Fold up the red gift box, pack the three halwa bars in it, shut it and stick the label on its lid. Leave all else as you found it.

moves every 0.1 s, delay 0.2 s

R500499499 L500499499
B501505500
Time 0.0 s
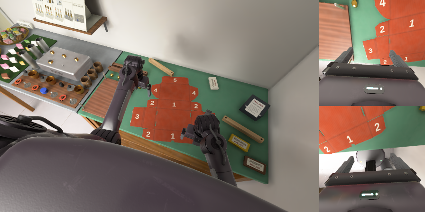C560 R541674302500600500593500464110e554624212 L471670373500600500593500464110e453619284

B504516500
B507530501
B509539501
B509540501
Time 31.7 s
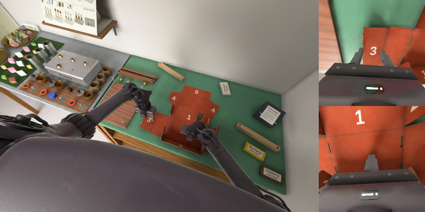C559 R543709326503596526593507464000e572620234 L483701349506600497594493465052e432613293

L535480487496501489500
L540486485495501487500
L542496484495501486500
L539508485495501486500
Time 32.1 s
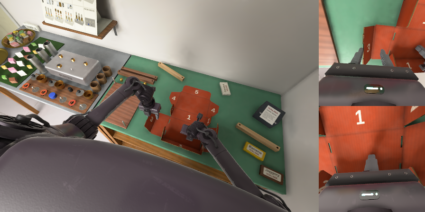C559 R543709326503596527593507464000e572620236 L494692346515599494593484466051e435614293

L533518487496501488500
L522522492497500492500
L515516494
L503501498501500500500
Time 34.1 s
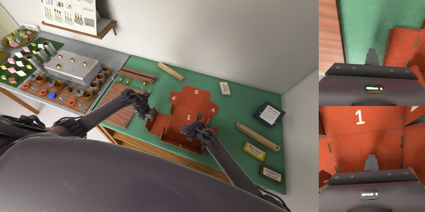C559 R542709326502596526593507465000e571620234 L482707349503599510593500464000e427614289

L518499492
L512490495
L510482496
L514476494
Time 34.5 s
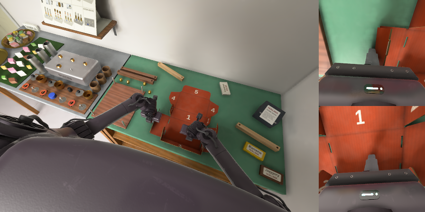C559 R542709326503596526593507465000e571620234 L489707347502599510594501465000e430615289

L518474493
L524475491
L530479488
L534486487e517504499
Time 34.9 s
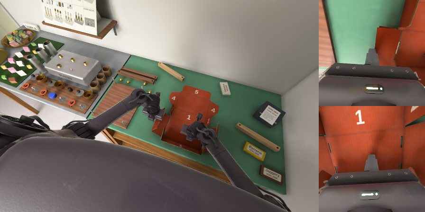C559 R543709326503596526593507465000e572620235 L494696345502599510593502465000e433617287

L535493486e518503501
L532500488
L524505491
L504508498
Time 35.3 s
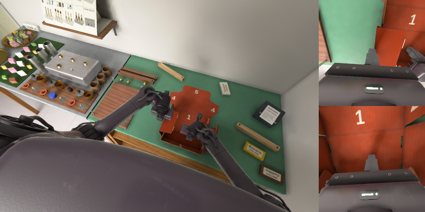C559 R542709327503596527593507465000e571620236 L507689341503599510593501464000e441618287

R499512494498500500500 L484508505
L465510513
L456507518
L459500517500503500500
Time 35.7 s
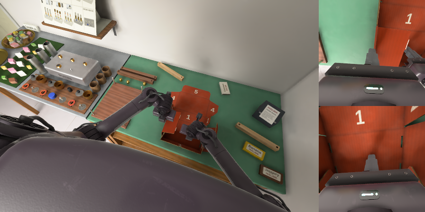C559 R541708326502596527593508465000e570620235 L502692342503599510593500464000e436618287

L470494515500508500500
L485484517501517501500
L497474519501526501500
L505468520501532501500e504485528
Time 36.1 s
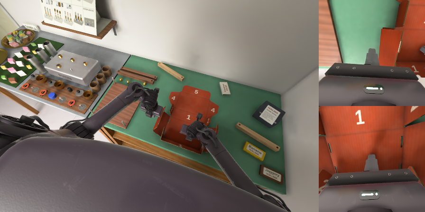C559 R542708326503596527593507464000e571620235 L489689349505599510588501452000e430615289

L508466520501534501540
L510469518501534501540
L514475514501533501540e508480531
L523485509500532501540e509475534
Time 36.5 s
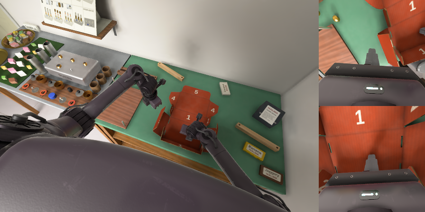C559 R542709326503596526593507464000e571620235 L492676358508599509554503416000e432609301

L530494505499533501540e516473534
L536499503498534500540e525475530
L538501502498534500540e534480523
L534505501498531500540
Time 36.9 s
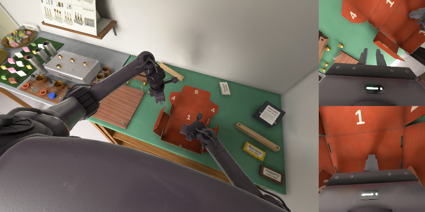C560 R542708326503596526593507464000e571620234 L504672361510599503505502400039e438597315

L528510500499526500540
L518523500500517500540
L509536499500509500500
L503545499
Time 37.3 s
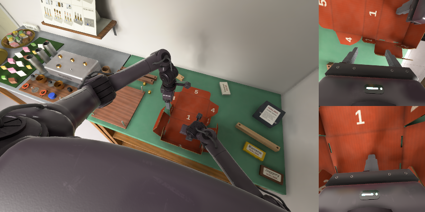C560 R541708325503596526593507464000e570620234 L516677361509600497467500405097e452593319

L500548499
L498539499
L499526499
L499513499
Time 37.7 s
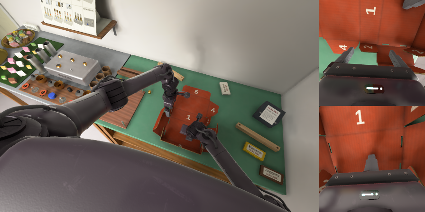C560 R541708325503596526593507464000e571620234 L517696361509600496465500407108e462595316

hold
hold
hold
hold
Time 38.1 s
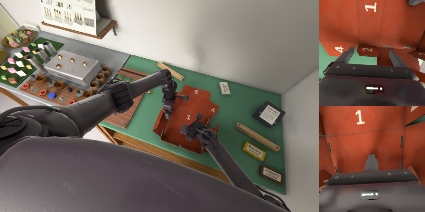C560 R541708326503596527593507464000e571620234 L517699361509600497465500406108e464596315

L499499495
L498498490500501499500
L496493487
L494488487499500500500
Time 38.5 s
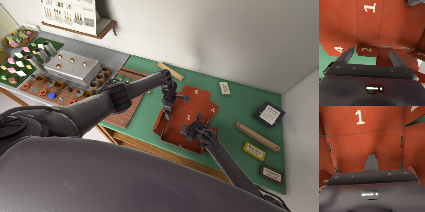C560 R541708326502596527593507464000e570620234 L516699359510599497464500407108e460597314

L493487484497500501500
L493489481496500502500
L493490479495501502500
L491491477494501502500
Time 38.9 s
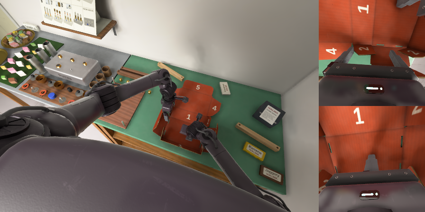C560 R541708325503596526593507465000e571620234 L515693353509599495465499406109e452599314

L491494476494501502500
L491497476494501503500
L491500475494501503500
L490504475494501502500
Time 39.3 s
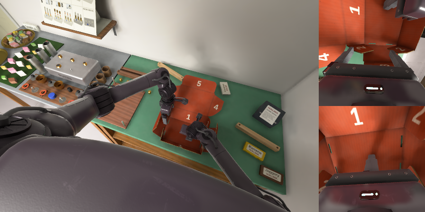C559 R541708325502596526593507465000e571620234 L512689346507599490464494407109e447600313

L490507475492501503500
L491510477492501503500
L494513483499500501500
L496515490505499498482e484511486
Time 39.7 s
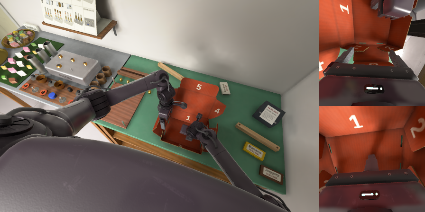C559 R542709326503596527593507464000e571620235 L509688338506599485463488408107e444602312

L499513497505499498500
L501509502502499500464
L502510503500500500500
L503510502500500500460
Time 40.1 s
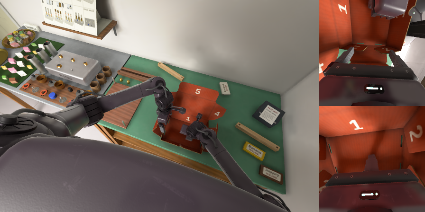C559 R542709326503596527593507464000e571620235 L510690337509599494464497407095e439605309

L502510501500500500473
R500511495 L501509500500500500469
R501505497 L500508499
R502497498499500500540 L499509497
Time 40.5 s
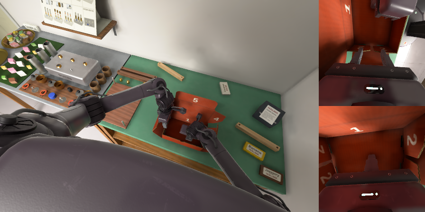C559 R541709326502596526593507464000e571620235 L510692338509599495464498407040e440605308

R504482497501500500540 L498509496500500500500
R505466497504500501540e513499484 L498511496502500499500
R508455495505500501540e516499479
R511450494506501500540 L497510495500500501500
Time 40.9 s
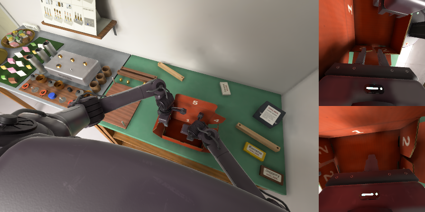C560 R543701324502596528593508465006e574620230 L511693338511599497464501407034e438605307

R519451493509501499532
R527454491511501499500
R533459489512502499500
R536465489513502499500
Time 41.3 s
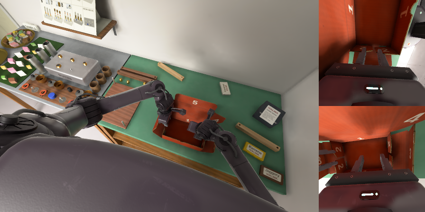C560 R551680321503592540593512465052e582618217 L511693338511599499464503407034e437605306

R537477488512502503500e530479466
R539490487512502508500
R543501485512502512500
R546506482512502514500
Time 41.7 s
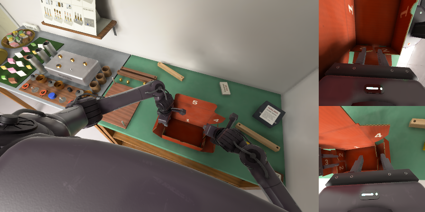C560 R567670316500583556591523465052e594609202 L510693338511599499464503407034e437605307

R543509483512502514500
R535510487511502513500
R519517493508502512500
R504524498506501511500
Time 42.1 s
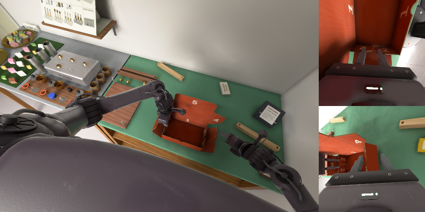C559 R585674309486570570582547469052e600600189 L510693338511599499464503407034e437605307

R493532502506500511500
R489535504505500511500
R489530503504500509500
R492521502502500507500
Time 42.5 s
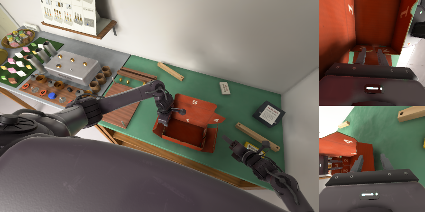C560 R584687309475561576572563473052e594606192 L510693338511599499464503407034e437605307

R496511501
R498503500500500501500
hold
hold
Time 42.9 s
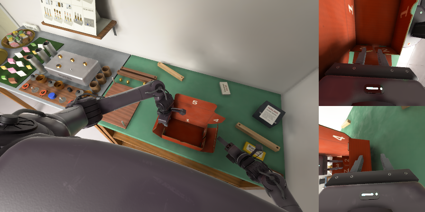C560 R582693310471557577568569474052e592609196 L510693338511599499464503407034e437605307

hold
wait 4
L497510494501499499500
L496510492504499498500
L495510492503499499500
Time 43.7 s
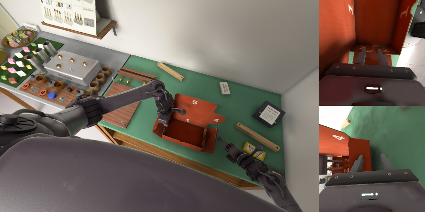C560 R582693310471557577568569474052e592609196 L510693338511599499465503406034e436606306

hold
hold
L496509494
L496509494498500501496
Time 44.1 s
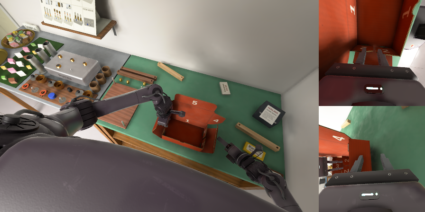C560 R582693310471557577568569474052e592609195 L510693337513599504466509406034e433606305

L496511494
R498499500 L496512494497500502500
hold
hold
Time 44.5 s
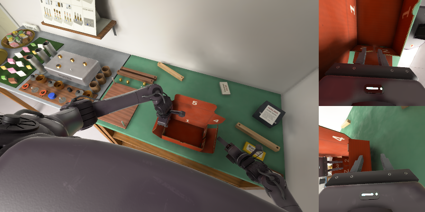C560 R582693310471557577568569474052e592609195 L510693337513599504466508406033e434606305

hold
hold
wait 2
R491501502502499504500
R482503505503499508500
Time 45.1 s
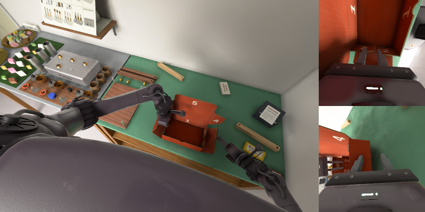C560 R582693310471557577568569474052e592609196 L510693337513599504467508406030e434606305

R476502508503499508500
R474499509501498506500
R473497509499498502500e497504507
R472496509497497497500
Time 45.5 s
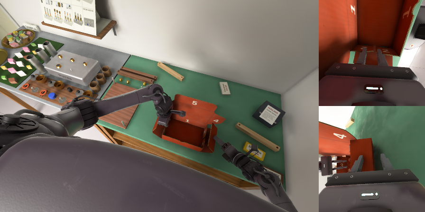C560 R575693313465551578561576478052e588612199 L510693337513599504467508406030e434606305

R473496509495497493500
R475497509493497490500
R479500506491497485500
R484503505490498481500
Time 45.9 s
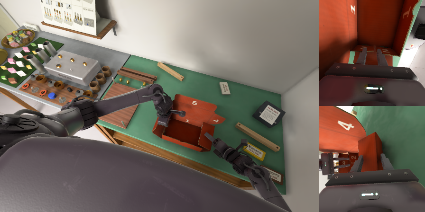C560 R563692317465558574566571476053e587613201 L510693337513599504467508406030e434606305

R487506503489498479497
R490508503489498477500
R492511502489498477500
R494513502490499478481
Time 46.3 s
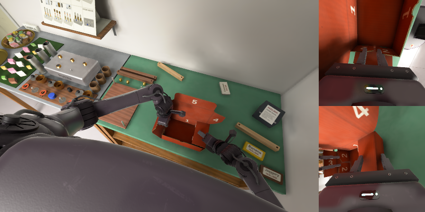C559 R558693319484577562584543469053e585615205 L510693337513599504467508406030e433606305

R497515500492499483500
R498515500495499489490
R500517499496499490492
R501519498496499491490
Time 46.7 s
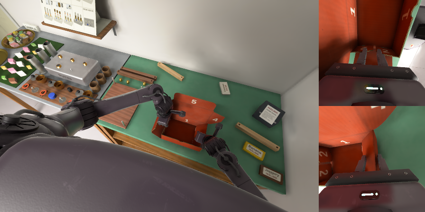C559 R559698319509586551593511465030e583617213 L510693337513599504467508406030e434606306

R501517498497499495500
R501517498498499498500
R505514496498499498500
R509510495498500497500e504498503
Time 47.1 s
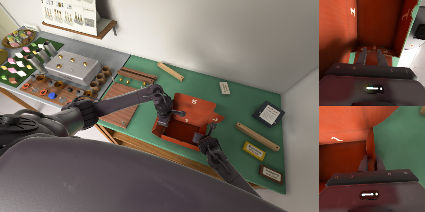C559 R560702319518586548594500466022e582618218 L511693338513599504466508406030e434606306

R512508494498501496500
R514507494
R513508494
R511511495
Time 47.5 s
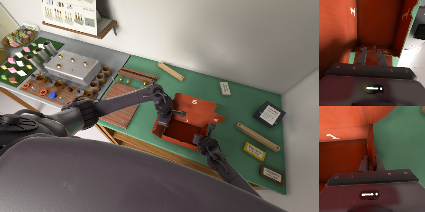C560 R562704318520586547594497466021e584617217 L511693337513599504466508406030e435606305

R510514495
R509516496498501497500
R509518496
R509518496
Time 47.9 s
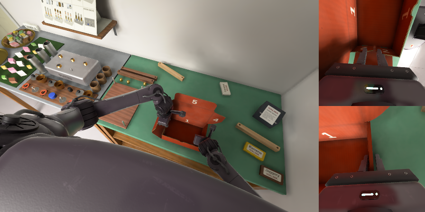C559 R563706318520586547594497466020e583618218 L511693337513599504466508406030e435606305

R501500501500500500500 L501500501500500500500
R501499501
L502501500
hold
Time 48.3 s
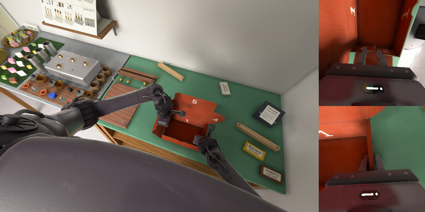C560 R562706318520588544594496466019e582618218 L511693338514599505466509406030e433606305

hold
hold
R508511496502500499500 L497509494497500502500
R512520494502500498500 L494514492496500502500
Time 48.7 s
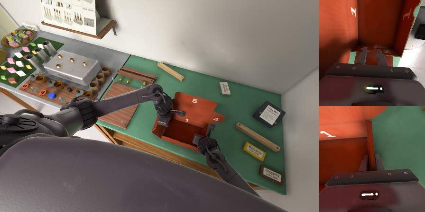C560 R562706317520587545594496466019e582618218 L511693337513599505467509406030e433606304

R513522492 L494515492496500502500
R513522492
hold
R513521493
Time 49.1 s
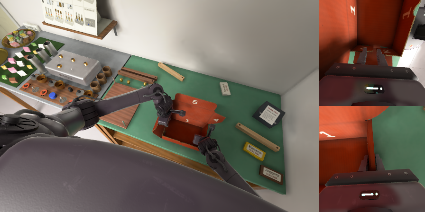C559 R563707319520587545594496466020e583618220 L512694338513599503467507406029e436606306

hold
hold
R513523494
R513524494
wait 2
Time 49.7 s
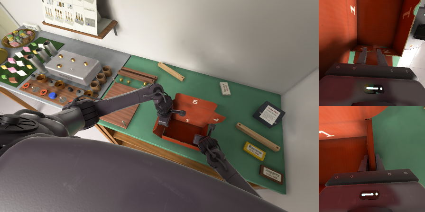C559 R563707319519587545594496466020e583618220 L512694338513599503467508406029e436606306

hold
R513524494
hold
R513524494503500497500
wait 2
R510515495504500500500
R507507496505500502500
R506501497
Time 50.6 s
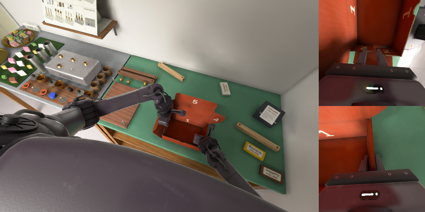C559 R563707319519588544594496466020e583618220 L512693338513599503467508406029e436606306

R506497497505499500490
R504497497
R503497498
hold
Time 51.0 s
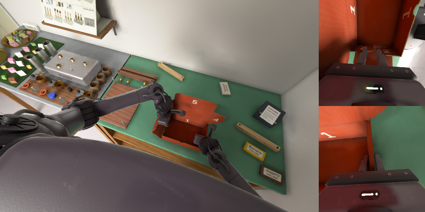C560 R563706317517587546594499466020e583618216 L511693337513599503467507406029e435606305

hold
hold
R503503500500500500497
R503507501500500500508
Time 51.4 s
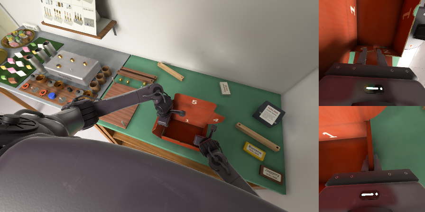C560 R562705317517586548594500466009e583618216 L511693337513599503467507406029e434606305

R503510501
R503514501
R503519501 L495514493497501502500
R503522501
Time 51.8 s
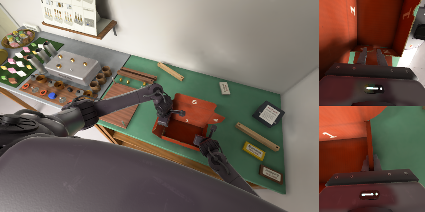C559 R562706318517586548594500466009e582618218 L511694338513599503467507406029e435606306

R503522501
R503521501e497501508
hold
hold
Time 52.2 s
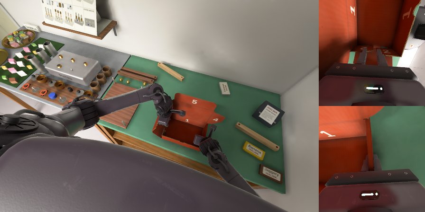C559 R562707319516587546594500466009e582618219 L511694339513599504467508406029e435606307

hold
R504521500502500499509
R505522499
hold
hold
